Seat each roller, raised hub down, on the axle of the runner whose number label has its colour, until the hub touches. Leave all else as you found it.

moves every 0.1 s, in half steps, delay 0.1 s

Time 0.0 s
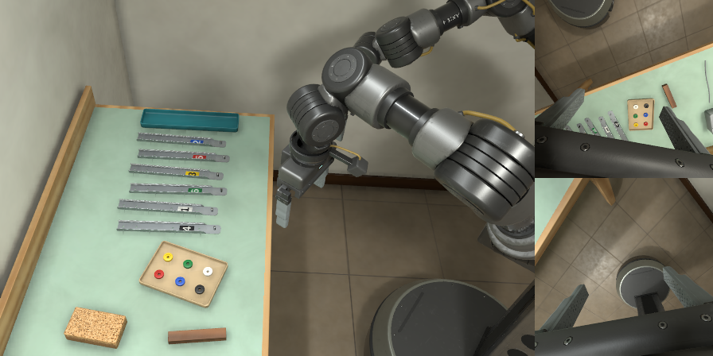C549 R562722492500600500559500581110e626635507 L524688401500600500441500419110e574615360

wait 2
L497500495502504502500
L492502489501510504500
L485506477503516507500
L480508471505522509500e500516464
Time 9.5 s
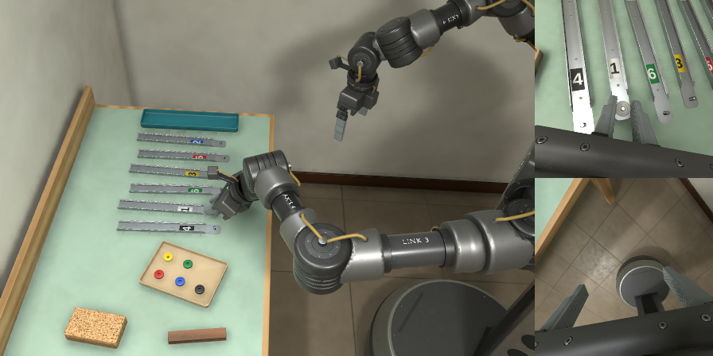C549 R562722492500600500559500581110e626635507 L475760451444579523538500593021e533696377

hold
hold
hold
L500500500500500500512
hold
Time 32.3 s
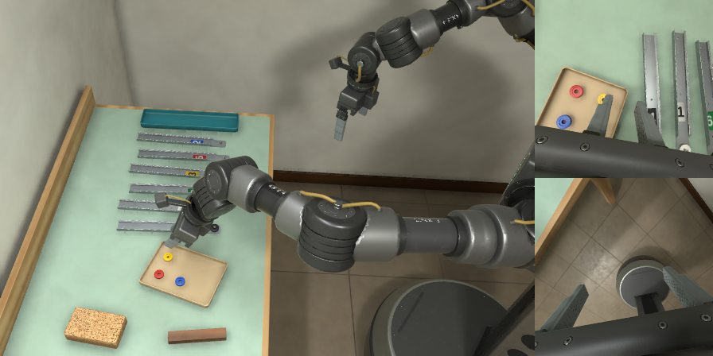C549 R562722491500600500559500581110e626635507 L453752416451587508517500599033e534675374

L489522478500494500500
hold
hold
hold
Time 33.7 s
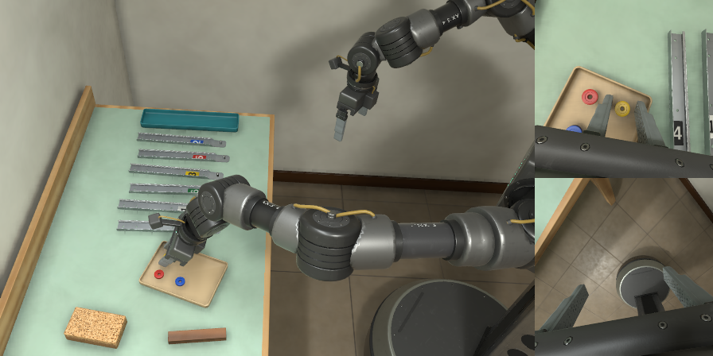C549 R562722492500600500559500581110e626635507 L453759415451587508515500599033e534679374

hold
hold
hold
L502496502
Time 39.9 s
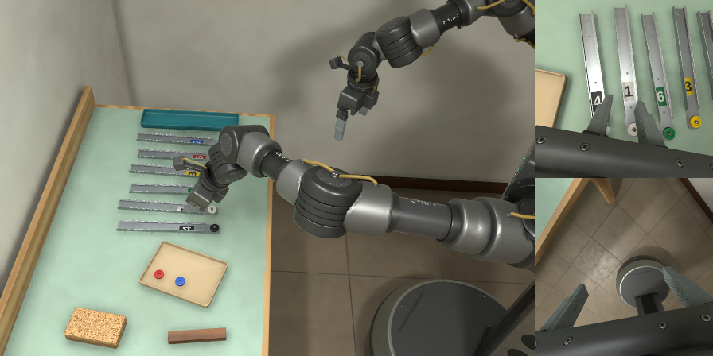C549 R562722492500600500559500581110e626635507 L463751441456589514531500595033e533673388

L461500387501480504500
L461500387501480504500
L463500387500482502500
L464502393500482502500
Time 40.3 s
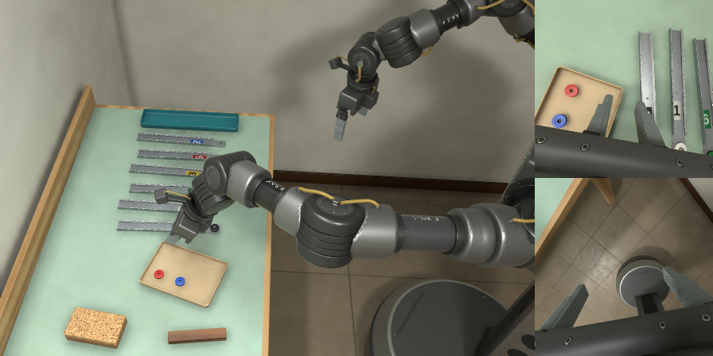C549 R562722492500600500559500581110e626635507 L454751418453588509518500598033e534675375

L466506404499484504500
L476516434499488504500
L486524461500490502500e501510492
L496518487
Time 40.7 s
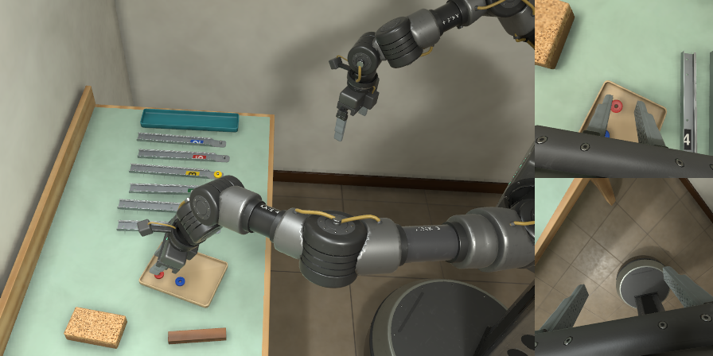C549 R562722491500600500559500581110e626635507 L449754404451587505509500600033e535677370

hold
hold
hold
hold
L500512498
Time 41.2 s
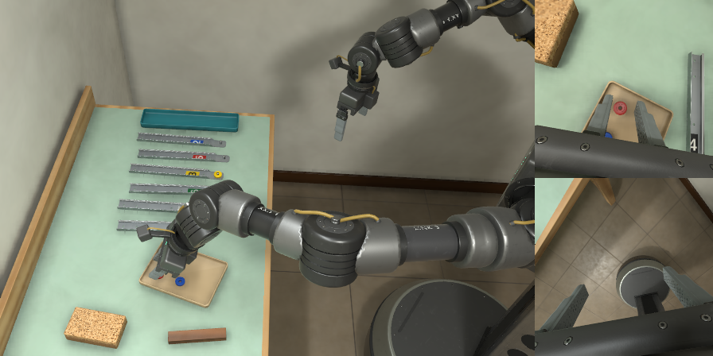C549 R562722492500600500559500581110e626635507 L449754403451587504508500600033e535677370

L500524498
L500526498
L500520498
hold
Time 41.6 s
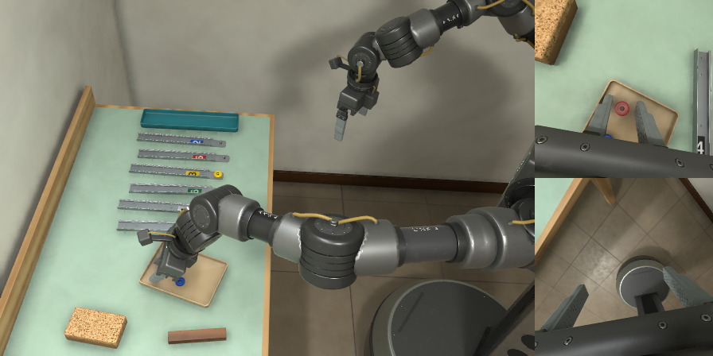C549 R562722492500600500559500581110e626635507 L449758403451587504508500600033e534680370

L502504500
hold
L502500500500500500480
L500500500
hold
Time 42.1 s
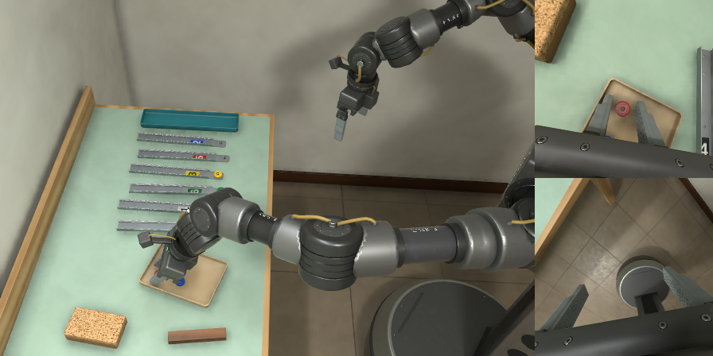C549 R562722492500600500559500581110e626635507 L449760403451587504508500600033e534680370

hold
hold
hold
L502486502
L503466507500502500490
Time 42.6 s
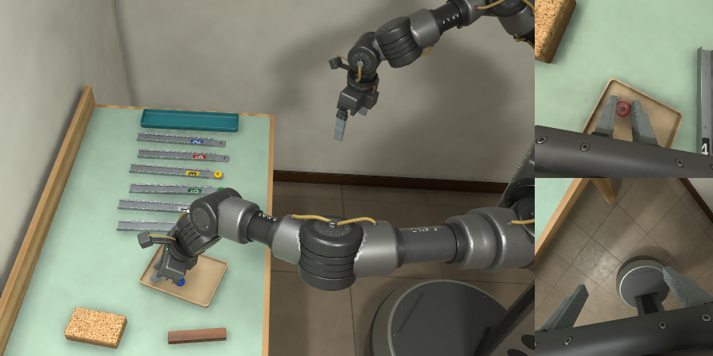C549 R562722492500600500559500581110e626635507 L449759403451587504508500600021e534680370

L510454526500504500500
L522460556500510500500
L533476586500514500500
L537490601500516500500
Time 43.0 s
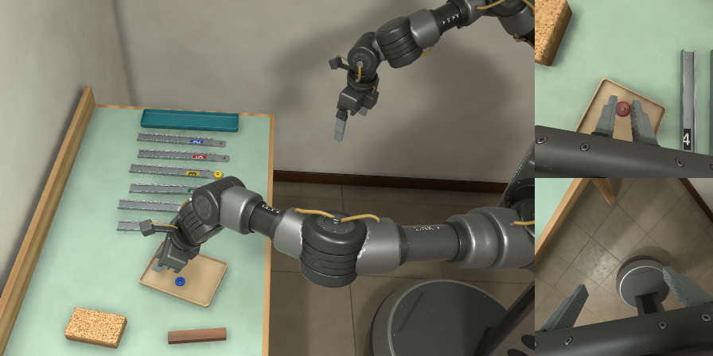C549 R562722492500600500559500581110e626635507 L452752410451587506512500599021e534676372

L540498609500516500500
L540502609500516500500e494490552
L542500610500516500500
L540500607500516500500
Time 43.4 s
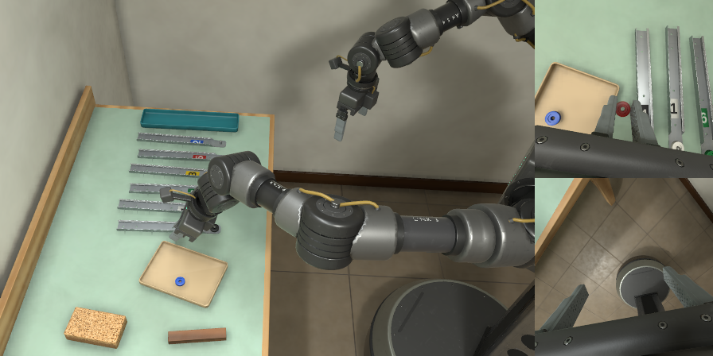C549 R562722492500600500559500581110e626635507 L460752431451587511523500597021e533674381

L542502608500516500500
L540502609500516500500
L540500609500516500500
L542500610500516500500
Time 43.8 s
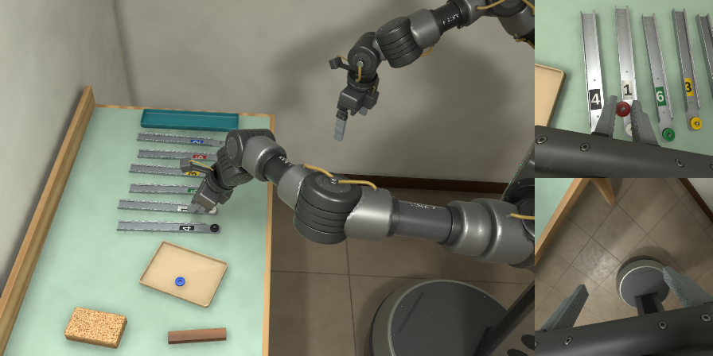C549 R562722492500600500559500581110e626635507 L469752455453587517535500594021e533674394

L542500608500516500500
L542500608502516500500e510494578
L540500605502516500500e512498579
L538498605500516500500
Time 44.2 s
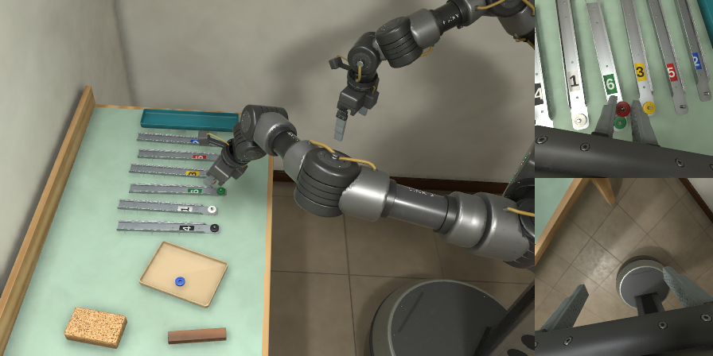C549 R562722492500600500559500581110e626635507 L476752474455587522544500590021e535673409

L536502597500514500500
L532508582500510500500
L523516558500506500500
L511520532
